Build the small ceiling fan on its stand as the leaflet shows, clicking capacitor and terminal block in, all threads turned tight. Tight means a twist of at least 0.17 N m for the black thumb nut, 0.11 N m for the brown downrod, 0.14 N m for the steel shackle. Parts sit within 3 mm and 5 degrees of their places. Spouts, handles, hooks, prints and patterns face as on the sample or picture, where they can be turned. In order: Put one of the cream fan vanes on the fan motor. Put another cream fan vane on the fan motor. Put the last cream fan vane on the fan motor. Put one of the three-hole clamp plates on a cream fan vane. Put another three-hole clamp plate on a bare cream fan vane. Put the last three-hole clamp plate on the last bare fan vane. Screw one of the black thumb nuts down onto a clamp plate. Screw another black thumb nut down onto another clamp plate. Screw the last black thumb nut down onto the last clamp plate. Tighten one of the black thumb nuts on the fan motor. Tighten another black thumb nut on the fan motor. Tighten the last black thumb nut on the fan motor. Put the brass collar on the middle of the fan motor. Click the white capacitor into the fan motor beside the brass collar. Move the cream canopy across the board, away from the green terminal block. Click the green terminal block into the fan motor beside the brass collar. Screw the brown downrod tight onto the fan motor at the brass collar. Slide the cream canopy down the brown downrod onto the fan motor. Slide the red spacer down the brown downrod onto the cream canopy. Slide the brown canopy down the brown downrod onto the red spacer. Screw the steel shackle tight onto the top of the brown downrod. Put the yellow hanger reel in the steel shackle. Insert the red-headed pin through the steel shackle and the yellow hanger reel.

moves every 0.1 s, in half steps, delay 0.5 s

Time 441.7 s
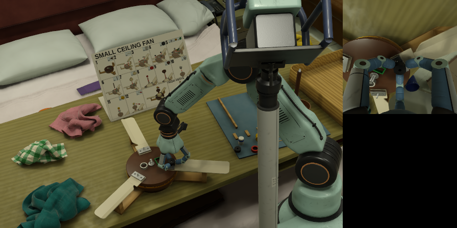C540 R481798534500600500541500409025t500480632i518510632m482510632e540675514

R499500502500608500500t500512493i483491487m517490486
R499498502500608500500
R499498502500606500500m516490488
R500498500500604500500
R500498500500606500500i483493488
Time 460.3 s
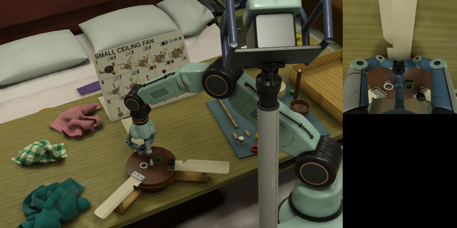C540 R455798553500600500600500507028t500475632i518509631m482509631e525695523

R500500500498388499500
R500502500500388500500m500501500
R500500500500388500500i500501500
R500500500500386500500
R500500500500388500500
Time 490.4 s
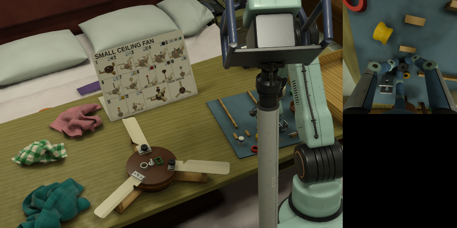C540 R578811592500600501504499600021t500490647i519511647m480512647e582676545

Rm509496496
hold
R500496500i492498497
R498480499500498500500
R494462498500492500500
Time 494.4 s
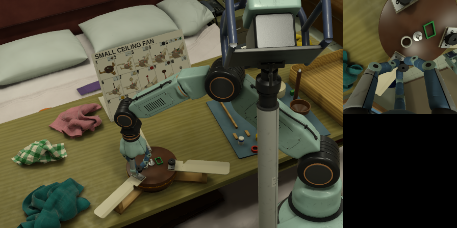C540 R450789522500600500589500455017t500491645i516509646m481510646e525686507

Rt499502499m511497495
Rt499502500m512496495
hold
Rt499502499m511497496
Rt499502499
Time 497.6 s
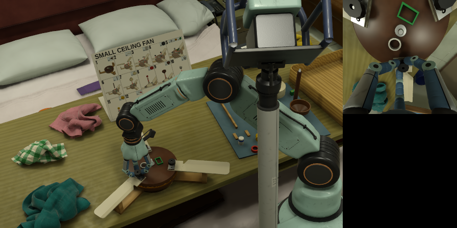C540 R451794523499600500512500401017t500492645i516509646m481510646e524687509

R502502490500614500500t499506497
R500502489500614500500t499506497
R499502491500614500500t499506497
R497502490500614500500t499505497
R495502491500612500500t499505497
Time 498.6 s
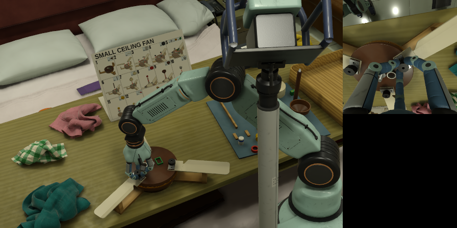C540 R453794519500600500409500542017t500492645i516509646m481510646e525686507

R490502503500614500500t499505498
R491502505502612501500t499505497
R493502506502614501500t499505497
R494502509500614500500t499505497i485497493
R496502509500612500500t499505498
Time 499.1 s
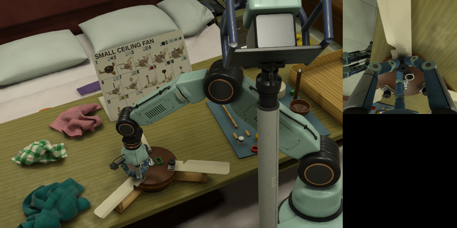C540 R451794518500600500493500600017t500491645i516509646m481510646e524687506

R498502510502614501500t499505498
R498502510502606501500t499505498
R500502506500566500500t499505498
R501502503500524500500t499505498
Rt499505498
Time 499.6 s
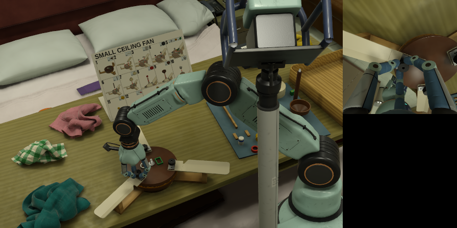C540 R449794520500600500584500555017t500491645i517509646m482510646e522689507

Rt499505497
Rt499504498i489497496m512496495
R500502500500496500500t500501500i496499499m504499499
R500502500500494500500t500499500i501501500m499501500
R500502500500492500500t500497500i503502500m497502500
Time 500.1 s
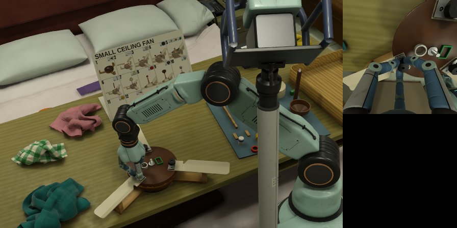C540 R449794521500600500600500496017t500491646i516509646m481510646e522689507

R502502501500484500500t500495500i504503500m496503500
R509498499500448500500t500481500i510506500m490507500
R516494498499410502500t500484500i508505500
R512496498499390502500t500489500i502502500m496503500
R504498500500386500500i499500500m502499500
R500500500500388500500m505497500
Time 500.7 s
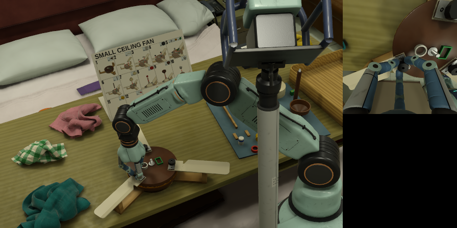C540 R449794521501600500600499501021t500489646i519510646m479511646e522689507

R500500500498388499500
R500500500498388499500
R500500500500386500500
R500500500500386500500
R500500500500388500500
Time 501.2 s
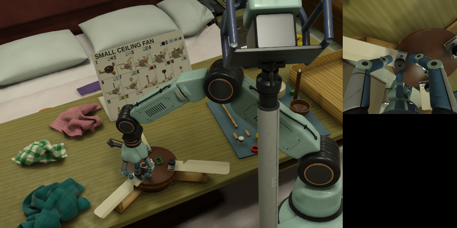C540 R451793521500600500563500578042t500473646i525514646m473515646e524687507

R500500500500388500500
R500500500500388500500
R500500500498386499500
R500500500498388499500
R500500500500388500500
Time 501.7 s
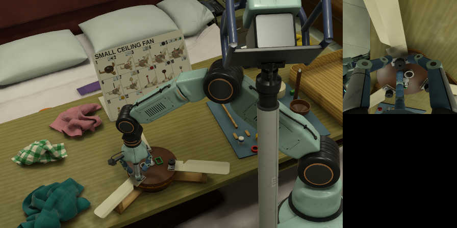C540 R451793521500600500463500593039t500473646i524514646m476513646e524687507

R500500500500388500500
R498500499500388500500
R500500500500388500500
R500500500500388500500
R500500500500388500500
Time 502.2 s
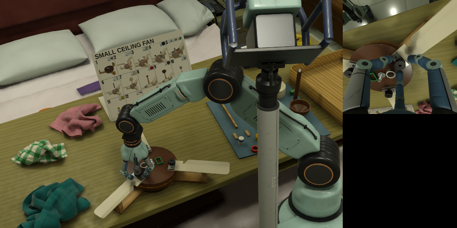C540 R451793521500600500401500514039t500473646i524514646m476513646e524687507

R500500500500386500500
R500500500500386500500
R500500500500388500500
R500500500500386500500
R500500500500388500500
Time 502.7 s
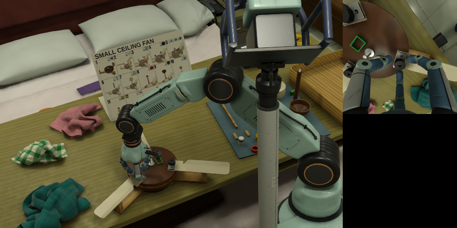C540 R451793521500600500439500421039t500473646i524514646m476513646e524687507

R500500500500388500500
R500500500500386500500
R500500500500394500500
R500500500500436500500
R500500500500476500500
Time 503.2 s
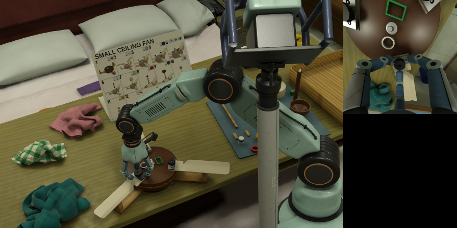C540 R451793521500600500540500408039t500473646i524514646m476513646e524687507

hold
hold
R500500500500504500500t500504500i496498500m504498500
R500500500500506500500
R500500500500508500500t500504500i496498500
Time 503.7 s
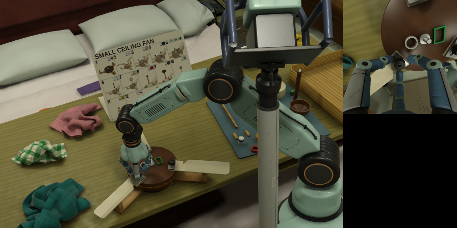C540 R451793521500600500594500467039t500473646i524514646m476513646e524687507

R500500500500514500500t500504500i496498500m504498500
R500500500500550500500t500504500i496498500m504498500
R500500500500590500500t500504500i496498500
R500500500500610500500t500504500i496497500m504498500
R500500500500612500500t500504500i496497500m504498500
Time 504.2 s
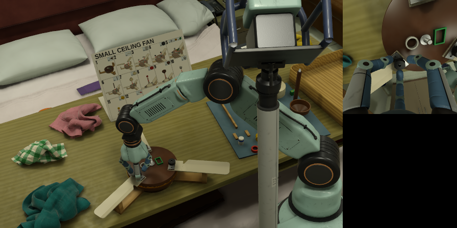C540 R451793521500600500593500464033t500476646i521512646m479512646e524687507

R500500500500612500500t500499500i498499500m499500500
R500500500500612500500t500504498i495497497m504497497
R500502500501612498500t500508496i490494494m510493494
R500502500501612498500t500512495i487493493m514491493
R500500500500612500500
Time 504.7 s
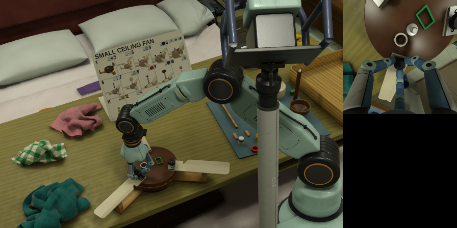C540 R451793521500600500550500413023t500481647i517510647m483510647e524687507

R500500500502612501500m512492494
R500500500500612500500
R500500500500610500500
R500500500500612500500
R500500500500612500500
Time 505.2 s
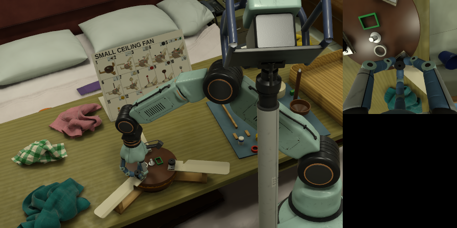C540 R451794521500600500450500413020t500482646i515509646m484510646e524687507

R500500500500612500500
R500500500502612501500
R500500500502612501500
R500500500500612500500
R500500500500612500500
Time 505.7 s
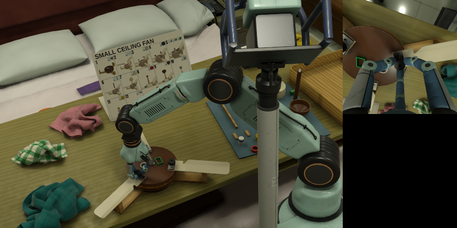C540 R451794521500600500400500501020t500482646i515509646m484510646e524687507

R500500500500612500500
R500500500500610500500
R500500500502614501500
R500500500502612501500
R500500500500612500500i488492493m511491493
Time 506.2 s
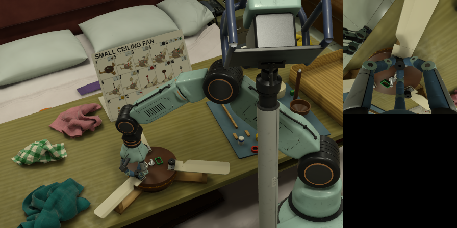C540 R451794521500600500451500587020t500482646i515509646m484510646e524687507

R500500500500612500500
R500500500500612500500
R500500500502614501500
R500500500502604501500
R500500500500566500500
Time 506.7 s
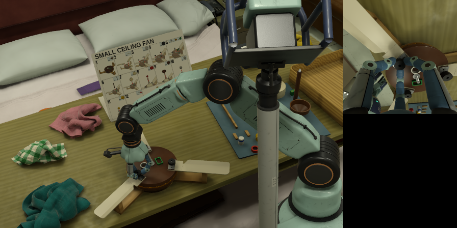C540 R451794521500600500551500586020t500482646i515509646m484510646e524687507

hold
hold
hold
R500500500500498500500t500505498i494496497m506495497
R500500500500494500500t500501500i499500500m501500500
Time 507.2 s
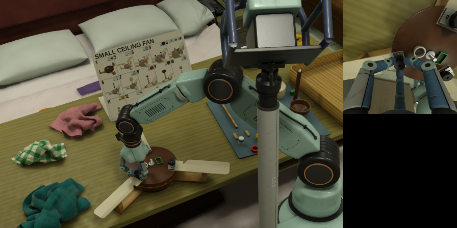C540 R451794521500600500600500505020t500482646i515509646m484510646e524687507

R500500500500492500500t500498500i502501500m498501500
R500500500500486500500t500496500i504502500m497502500
R500500500500450500500t500492500i508504500m493504500
R498500499500410500500t500492500
R498500499500392500500t500495500m496502500
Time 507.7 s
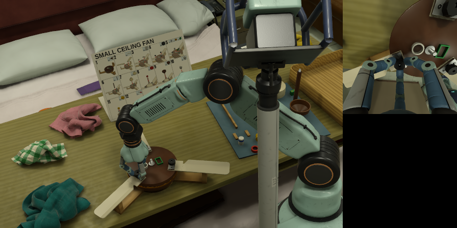C540 R451794521500600500600500503021t500481646i515510646m483510646e524687508

R500500500500388500500
R500500500500388500500i501500500
R500500500500388500500
R500500500500388500500
R500500500498388499500
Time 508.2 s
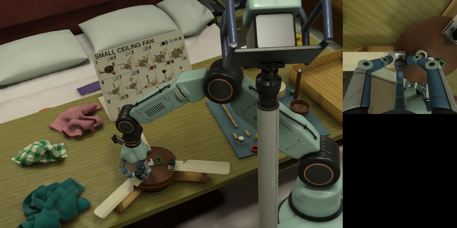C540 R451794521500600500582500557038t500472647i523514646m477514646e524687507

R500500500498388499500
R500500500500388500500
R500500500500388500500
R500500500500388500500
R500500500500388500500
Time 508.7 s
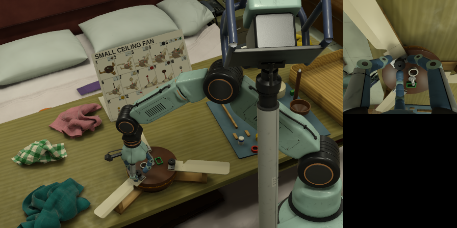C540 R451794521500600500492500600039t500472647i524514646m477514646e524687507

R500500500500388500500
R500500500500388500500
R500500500500388500500
R500500500500388500500
R500500500501388498500
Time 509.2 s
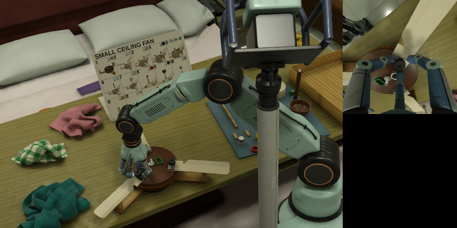C540 R451794521500600500409500542039t500472647i524514646m477514646e524687507

R500500500501388498500
R500500500498388499500
R500500500498388499500
R500500500500386500500
R500500500500388500500
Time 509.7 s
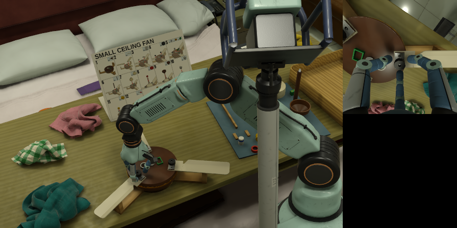C540 R451794521500600500418500443039t500472647i524514646m477514646e524687507

R500500500500388500500
R500500500500388500500
R500500500500388500500
R500500500500388500500
R500500500498396499500
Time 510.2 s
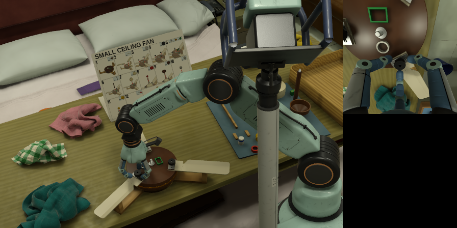C540 R451794521500600500510500400039t500472647i524514646m477514646e524687507

R500500500498434499500
R500500500500476500500
hold
hold
R502500501500504500500t500505500i496498500m503498500
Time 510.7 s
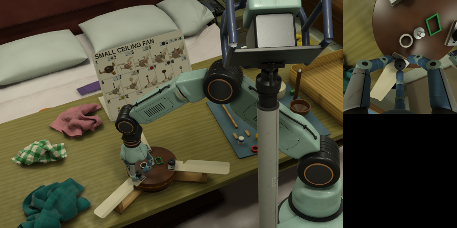C540 R451794521500600500590500457039t500472647i524514646m477514646e524688507

R502500501500506500500
R500500500500508500500t500505500i496498500
R498500499500514500500t500505500i496497500m503498500
R500500500500550500500t500505500i496497500m503498500
R500500500500590500500t500505500i496497500m503498500
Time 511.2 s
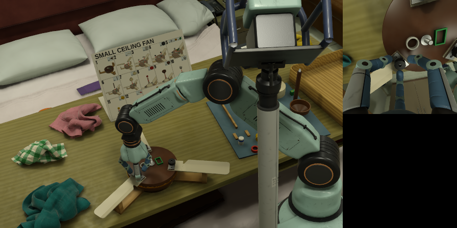C540 R451794521500600500594500466038t500473647i523514646m477513646e524687507

R500500500500608500500t500505500i496498500m503498500
R500502500502610501500t500499500i499500500m503498501
R500502500502612501500m501500501
R501500498500614500500t500505498i494497497m504498498
R500500500500614500500t500511496i489494495m509495495
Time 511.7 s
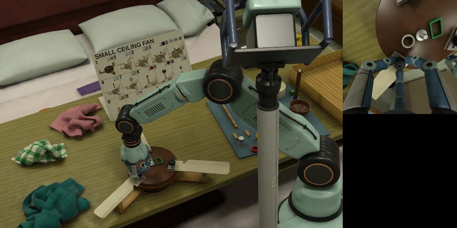C540 R451794521500600500574500433025t500481647i518510647m482510646e524687507

R500500500500612500500t500514494i486492493m513492493
R500500500500612500500
R500500500500612500500
R501500498500612500500i487491493
R501500498500612500500m511493494
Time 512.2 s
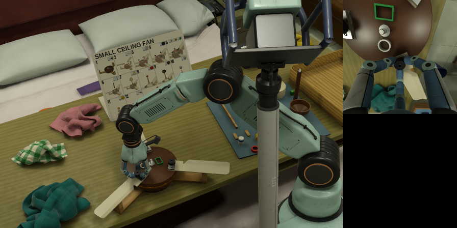C540 R451794521500600500479500402022t500482647i516509646m484510646e524687507

R500500500500610500500
R500500500500614500500
R500500500502612501500
R500500500502612501500
R498500499500612500500
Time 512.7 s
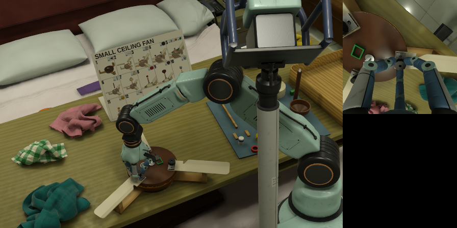C540 R451794521500600500405500469020t500482646i515509646m484509646e524687508

R500500500500612500500
R500500500500610500500
R500500500500612500500
R500500500500612500500
R500500500502612501500
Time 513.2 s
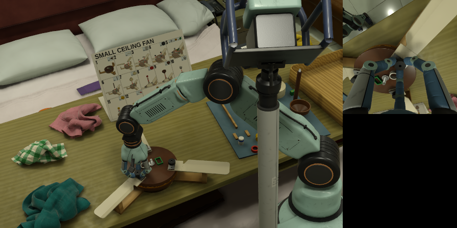C540 R451794521500600500427500568020t500482646i515509646m484509646e524687507

R500500500502612501500
R500500500500612500500i488490493m511494494
R500500500500612500500
R500500500500614500500
R500500500500612500500
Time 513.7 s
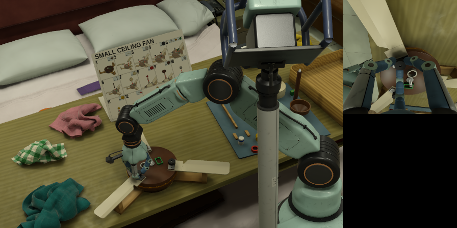C540 R451794520500600500522500598020t500482646i516509646m484509646e524687507

R502500501501602498500
R502500501501566498500
R500500500500524500500
Rt500511495i489492494m508495496
Rt500509496i491493495m506496497
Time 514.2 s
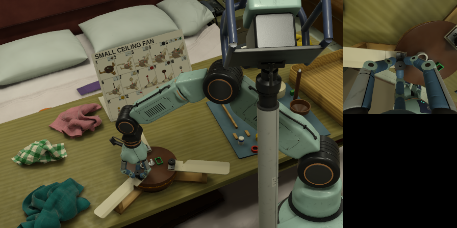C540 R451794520500600500596500529020t500482646i516509646m485509646e524687507

Rt500507498i493495497m504497498
R502500501500496500500t500502499i498498499m502499499
R502500501500494500500t500499500i501500500m499500500
R500500500500494500500t500497500i503501500m498502500
R500500500500486500500t500496500i504502500m496503500
R500500500500452500500t500491499i508505500m493505500
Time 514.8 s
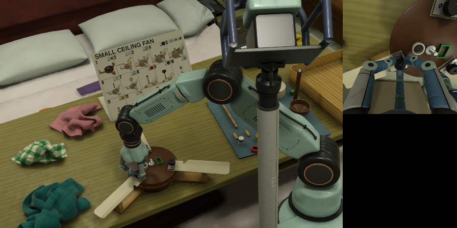C540 R451794521500600500600500500021t500482647i516509646m484509646e524688507

R500500500500414500500t500493499i506504500m495503500
R500500500500396500500t500496500i504503500
R500500500500392500500i501501500
R500500500500392500500
R500500500498394499500
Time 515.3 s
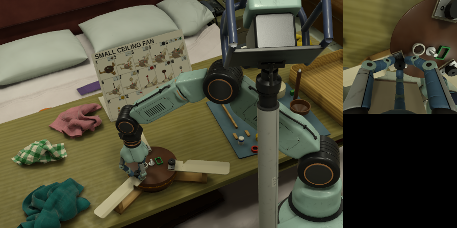C540 R451794521500600500599500512028t500478647i519510647m481511646e524687507

R500500500498394499500m499500500
R500500500500394500500
R500500500500392500500
R500500500500392500500
R500500500498394499500
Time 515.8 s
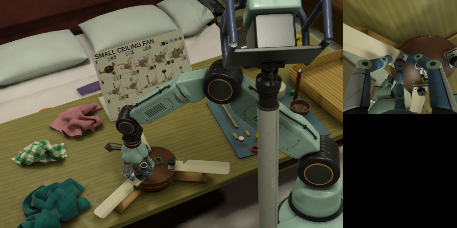C540 R451794521500600500547500588039t500472647i524514647m477514646e524687507

R500500500498394499500
R500500500500394500500
R500500500500392500500
R500500500500392500500
R500500500500394500500
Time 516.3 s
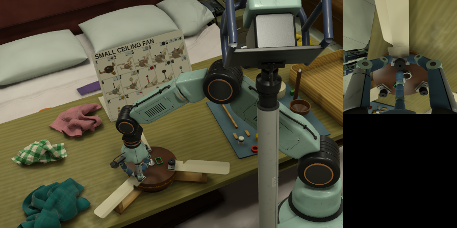C540 R451794521500600500451500587040t500472647i524514647m476514646e524687507

R500500500498394499500
R500500500498394499500
R500500500500394500500
R500500500500392500500
R500500500500394500500
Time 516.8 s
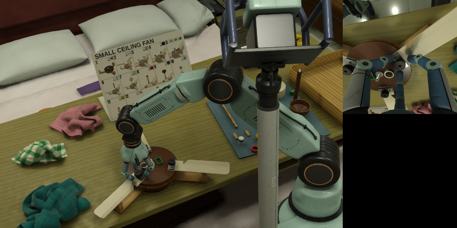C540 R451794521500600500400500505040t500472647i524514647m476514646e524687507

R500500500500394500500
R500500500500392500500
R500500500500398500500
R500500500500438500500
R500500500500478500500
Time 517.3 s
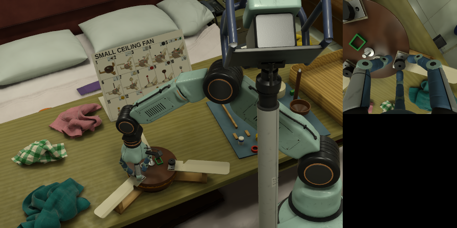C540 R451794521500600500442500419040t500472647i524514647m476514646e524687507

hold
hold
R500500500500504500500t500506500i496498500m504498500
R500500500500506500500
R500500500500506500500t500506500i496498500
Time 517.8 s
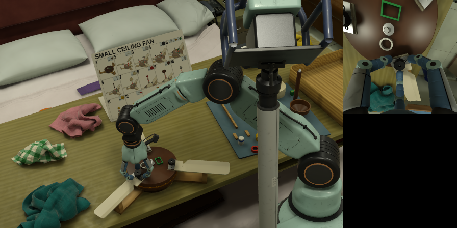C540 R451794521500600500516500401040t500472647i524514647m476514646e524687507

R500500500500514500500t500506500i496498500m504498500
R500500500500548500500t500506500i496498500m504498500
R500500500500584500500t500506500i496498500
R500500500500602500500t500500499i496497500m504498500
R501500498500606500500i496497500m504498500
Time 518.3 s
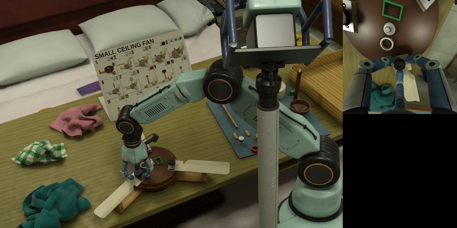C540 R451794521500600500513500401032t500477647i521512647m479512646e524687507

R499500497500606500500t500504498i498499499m501499499
R500502500500606500500t500514495i489495494m510494494
R500502500500606500500t500522490i479490487m520488487
R498500499500606500500t500525487i473486482m526483482
R498500499500606500500i473487482
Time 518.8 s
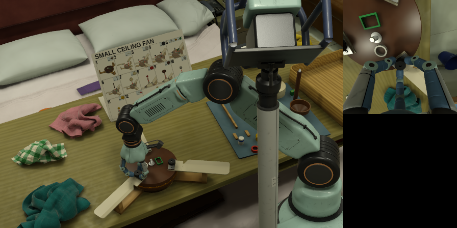C540 R451794521500600500451500413023t500481647i517510647m483510647e524687507

R497500501502604501500
R497498501502606501500
R497498501500604500500m524482483
R499500502500604500500
R499500502502604501500
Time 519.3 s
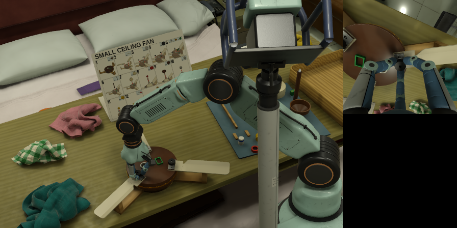C540 R452794520500600500400500493019t500484646i515507646m485511646e524687507

R499500502502606501500t500522488i473489483
R501500503500606500500m524481482
R501500503500606500500
R501500503502596501500
R501500503502562501500i472490482m523481482
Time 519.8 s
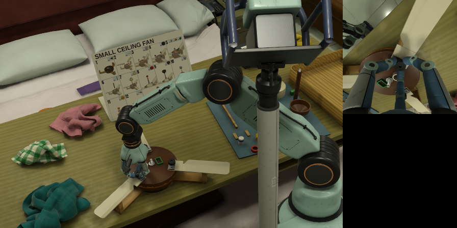C540 R451794520500600500439500579018t500484646i515507646m485511646e524688507

R502500501500522500500
hold
hold
R504500501500542500500i472491482m523480482
R504500501500578500500
